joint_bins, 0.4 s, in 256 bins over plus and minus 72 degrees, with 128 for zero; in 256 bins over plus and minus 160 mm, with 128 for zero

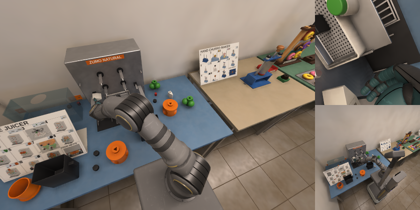R joints -35 44 2 89 -106 18 -62, 615 306 209, 96 26 0, 0 0 -100, 31, tips 13 18 105, 18 61 105, 4 61 105. Torso joints 577. Base. Camera 12 132 785, 60 -23 -77, -36 -93 0

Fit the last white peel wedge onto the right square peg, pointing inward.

124 114 127 145 147 131 99 133 128 126 128 128 130 128 128 130 128 128 128 128 128
